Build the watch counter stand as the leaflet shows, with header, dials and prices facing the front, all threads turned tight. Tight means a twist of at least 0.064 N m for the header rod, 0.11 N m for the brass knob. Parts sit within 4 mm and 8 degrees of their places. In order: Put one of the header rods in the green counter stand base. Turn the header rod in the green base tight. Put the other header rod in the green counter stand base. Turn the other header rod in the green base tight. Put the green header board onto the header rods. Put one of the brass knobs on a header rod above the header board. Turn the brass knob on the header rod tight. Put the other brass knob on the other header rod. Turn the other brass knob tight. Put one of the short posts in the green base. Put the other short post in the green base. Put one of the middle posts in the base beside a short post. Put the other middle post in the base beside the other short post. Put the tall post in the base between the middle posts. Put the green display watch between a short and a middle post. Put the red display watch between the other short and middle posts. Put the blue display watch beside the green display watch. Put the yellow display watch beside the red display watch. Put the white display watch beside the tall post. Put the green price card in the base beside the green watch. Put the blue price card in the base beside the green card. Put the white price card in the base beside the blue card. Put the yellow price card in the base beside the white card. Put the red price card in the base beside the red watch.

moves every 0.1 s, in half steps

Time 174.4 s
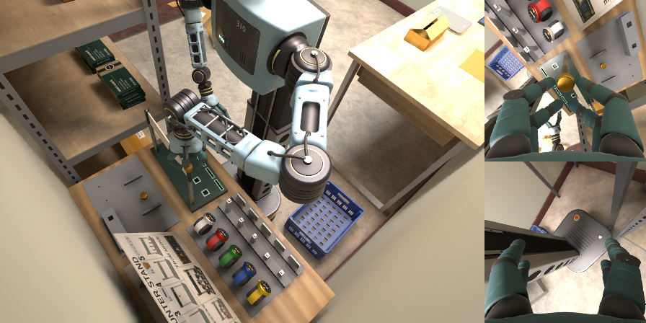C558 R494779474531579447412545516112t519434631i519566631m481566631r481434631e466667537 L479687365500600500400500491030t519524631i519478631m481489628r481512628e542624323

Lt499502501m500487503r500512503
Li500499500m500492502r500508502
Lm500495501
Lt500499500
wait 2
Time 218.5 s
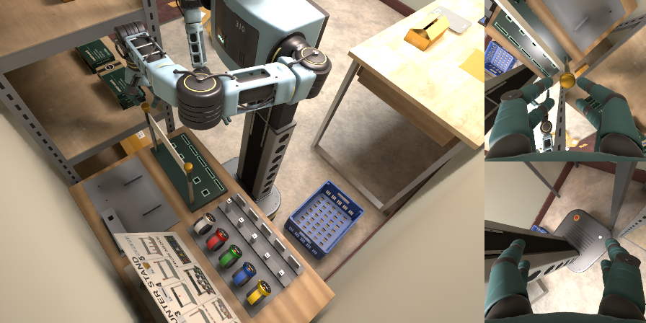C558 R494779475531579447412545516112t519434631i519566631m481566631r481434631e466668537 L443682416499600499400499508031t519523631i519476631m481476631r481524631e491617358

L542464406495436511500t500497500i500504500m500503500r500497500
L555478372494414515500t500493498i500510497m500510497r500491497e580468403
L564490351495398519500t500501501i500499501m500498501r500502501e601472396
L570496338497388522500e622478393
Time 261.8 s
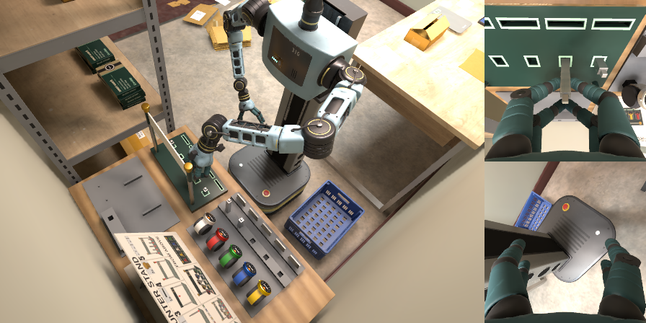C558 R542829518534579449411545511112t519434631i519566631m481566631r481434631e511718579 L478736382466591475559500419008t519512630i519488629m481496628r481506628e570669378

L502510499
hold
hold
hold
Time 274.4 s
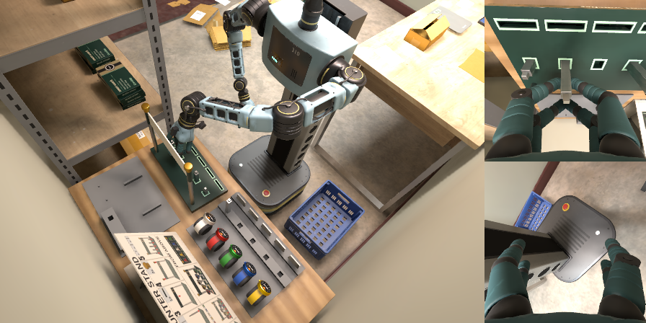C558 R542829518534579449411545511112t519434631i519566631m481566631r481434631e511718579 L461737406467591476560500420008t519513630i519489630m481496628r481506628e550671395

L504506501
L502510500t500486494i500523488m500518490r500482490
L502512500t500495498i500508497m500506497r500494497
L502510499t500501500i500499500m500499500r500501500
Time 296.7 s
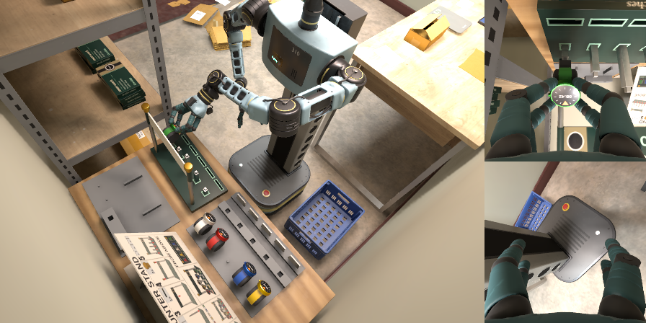C558 R542829518534579449411545511112t519434631i519566631m481566631r481434631e511718579 L462726425435558452559500419020t519518630i519482630m481478631r481522631e548672398

L502512499i502524489m502530486r502470486
Li502524489m502530486r502470486
L504502501i502524489m502530486r502470486
Li503524489m502530486r502470486
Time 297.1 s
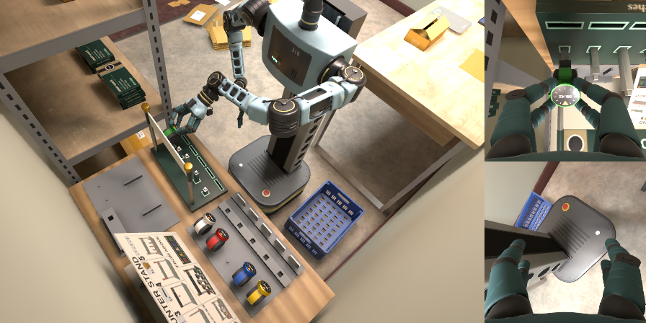C558 R542829518534579449411545511112t519434631i519566631m481566631r481434631e511718579 L462727425434558451559499419020t519518630i519482630m481478631r481522631e548673398

Li503524489m503530486r503470486
Li503524489m503530486r503470486
Li503524489m503530486r503470486
L502500500i503524489m503530486r503470486
L502504499i503524489m503530486r503470486
L504506499t499493498i501513496m501516495r501484495
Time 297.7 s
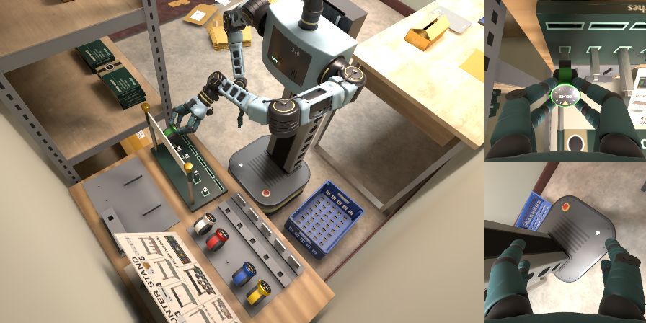C558 R542829518534579449411545511112t519434631i519566631m481566631r481434631e511718579 L462727425434558451559499419020t519518630i519482630m481478631r481522631e548673398

Lt500501500i500501500m500501500r500501500
L504502499t500502500i500498500m500498500r500502500
Lt500504500i500496500m500496500r500503500
L506498501t500507500i500493500m500494500r500505500
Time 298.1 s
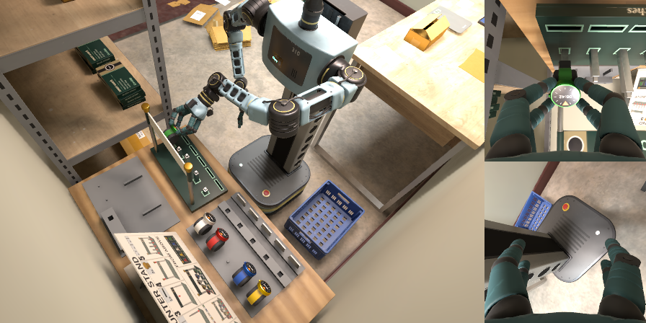C558 R542829518534579449411545511112t519434631i519566631m481566631r481434631e511718579 L462728425434558451559499419024t519520630i519480630m481476631r481525631e548673398

L513492505t500508500i500492500m500494499r500505499
L526480513t500505501m500497500r500502500
L543466519m500501500e509478488
L558462508r500499500e518472478
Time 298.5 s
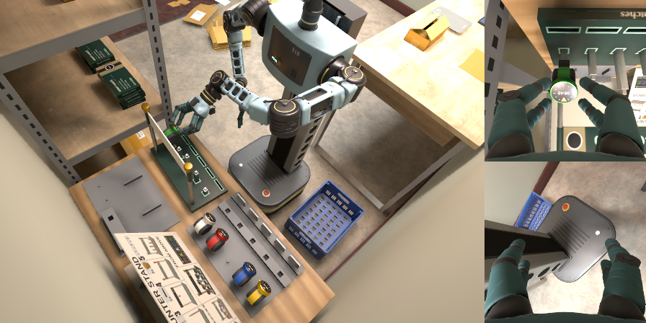C558 R542829518534579449411545511112t519434631i519566631m481566631r481434631e511718579 L465726426434558452559499419040t519528631i519472630m481471631r481529631e549672397

L566468484i500500501m500501500e532468463
L570482445500498500500
L569498406
L571508376502496500500
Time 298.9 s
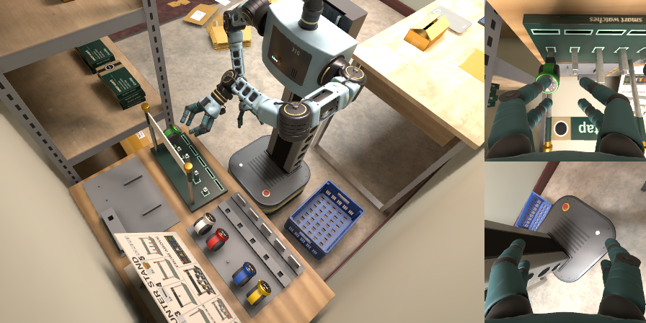C558 R542829518534579449411545511112t519434631i519566631m481566631r481434631e511718579 L474722423434557451559499419040t519528631i519472631m481472631r481528631e556668389

L572516355
L572520347500496498500e622494424
L570520345500496498500e628494435
L570520346e634496445
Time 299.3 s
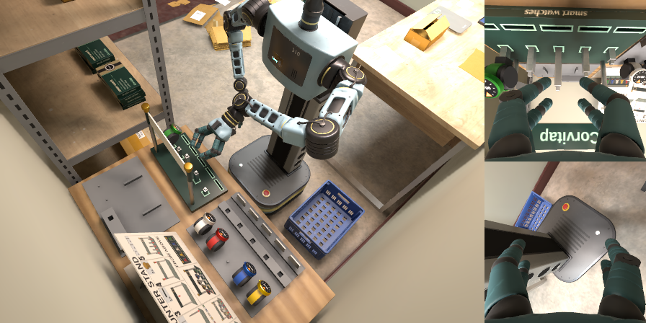C558 R542829518534579449411545511112t519434631i519566631m481566631r481434631e511718579 L486725397435558451560500420040t519528631i519472631m481472631r481528631e575667376

L570520346500496500500e633502457
L570522346500496500500e625506470
L570522345500496500500e620508481
L570522345500496500500e614508490
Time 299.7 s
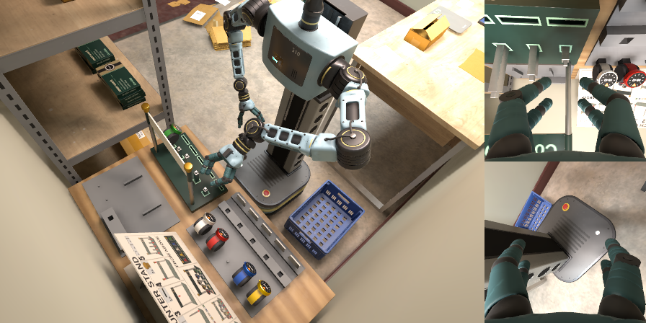C558 R542829518534579449411545511112t519434631i519566631m481566631r481434631e511718579 L495728375436558450561500421040t519528631i519472631m481472631r481528631e595668370

L570522345
L569520350500496498500
L566520354
L559516375
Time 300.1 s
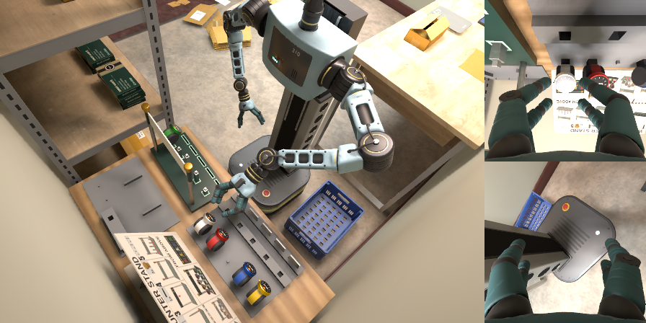C558 R542829518534579449411545511112t519434631i519566631m481566631r481434631e511718579 L507733347437559449563500422040t519528631i519472631m481472631r481528631e611670369

L545512404500498500500
L530508439
L516502469
L507500487
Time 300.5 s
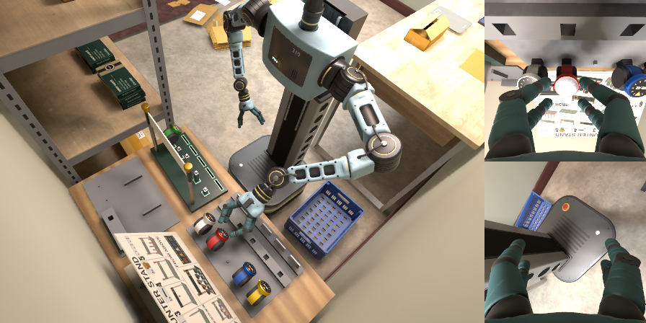C558 R542829517534579449411545511112t519434631i519566631m481566631r481434631e511718579 L512734335437559449563500423040t519528631i519472631m481472631r481528631e616671370

hold
hold
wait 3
L501498504
hold
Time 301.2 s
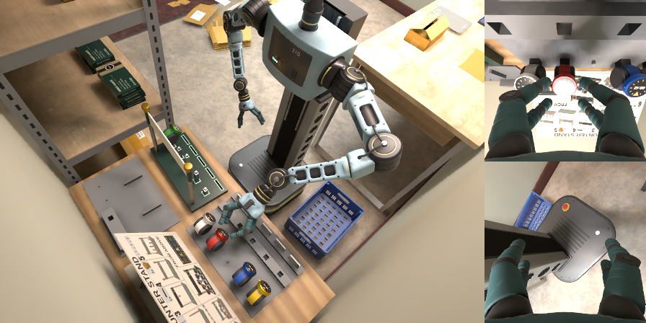C558 R542829518534579449411545511112t519434631i519566631m481566631r481434631e511718579 L512734334438559449564500423040t519528631i519472631m481472631r481528631e616671370

L499498504
hold
hold
hold
L498502500
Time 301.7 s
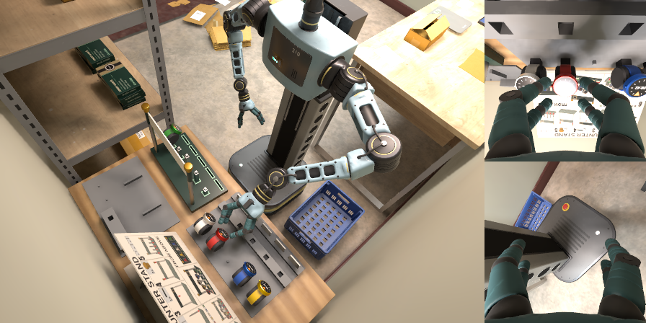C558 R542829518534579449411545511112t519434631i519566631m481566631r481434631e511718579 L512734334438559449564500423040t519528631i519472631m481472631r481528631e616671370

L493508494
L485516488
L479520484
L479520484
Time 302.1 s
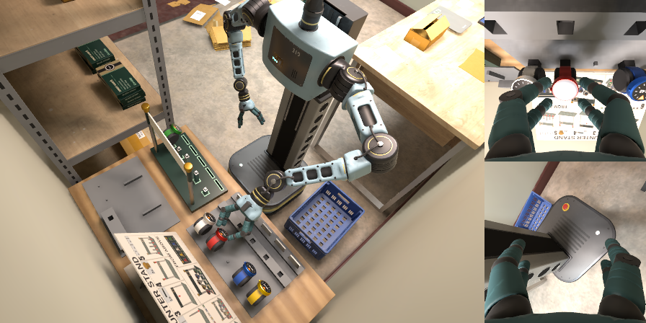C558 R542829518534579449411545511112t519434631i519566631m481566631r481434631e511718579 L510737332438559449563500423040t519528631i519472631m481472631r481528631e613671370

L483514487500498502500t500495500i500506500m500506500r500494500
L489508493m500510500r500490500
L495504495t500495500i500506500m500505500r500495500
Lt500495500i500506500m500499500r500501500
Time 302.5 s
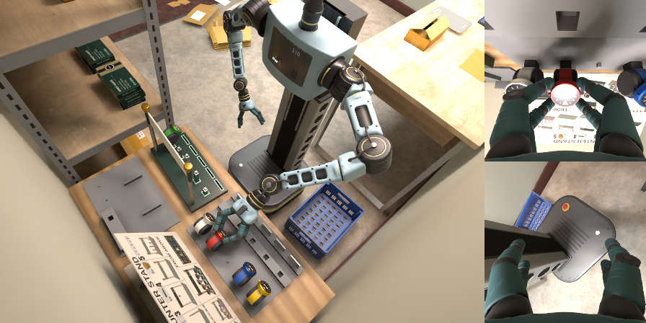C558 R542829518534579449411545511112t519434631i519566631m481566631r481434631e511718579 L508738331438559448564500423031t519524631i519477631m481476631r481524631e610672369

Lt500499499i500502499m500503499r500497499
Lt500495498i500508497m500511497r500489497
Lt500490496i500516494m500520494r500481494
Lt500486495i500522491m500526490r500474491
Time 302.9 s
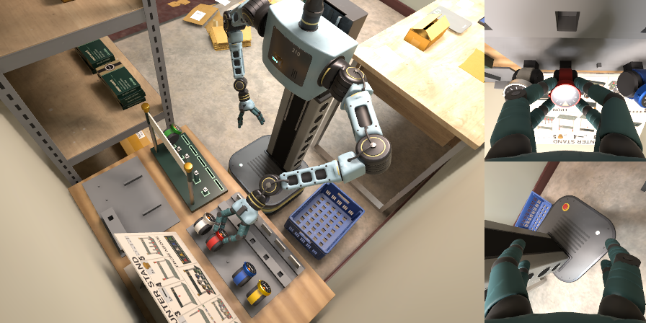C558 R542829518534579449411545511112t519434631i519566631m481566631r481434631e511718579 L508739330438558448564500423023t519520630i519481630m481477631r481524631e610672369

Lt499486495i500523490m500528489r500472489
L502490500t499485494i500525488m500530486r500469486
L502472500
L501436502t500488496i500521491m500526489r500473489
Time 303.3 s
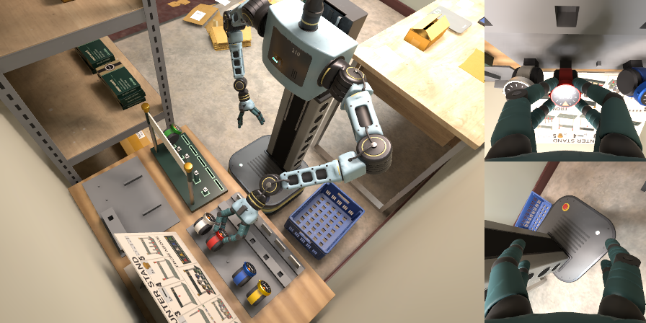C558 R542829517534579449411545511112t519434631i519566631m481566631r481434631e511718579 L508737330438559448564501423019t519518629i519483630m481478631r481523631e610672369

L501394504t500491497i500516494m500522492r500478492
L498372518i500517493m500523491r500476491
L493376537498502500500t499488496i500520491m500526489r500473489
L484408570500504500500t499487495i500523489m500528487r500471487
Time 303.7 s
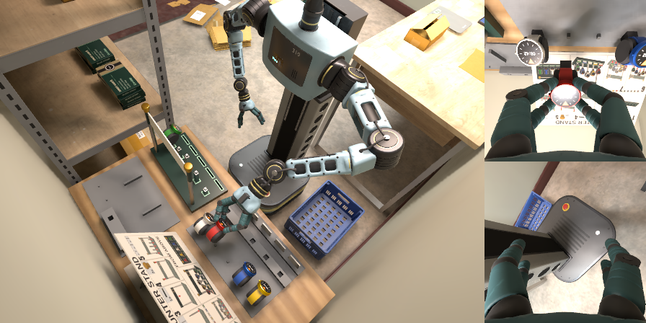C558 R542829518534579449411545511112t519434631i519566631m481566631r481434631e511718579 L507719333438559448564500423019t519518630i519483630m481478631r481523631e614666370

L475450605t499486494i500524488m500530486r500469486
L468490636500506500500
L462516658500506500500i500524489r500470487e446496494
L461530661500508500500e431498495
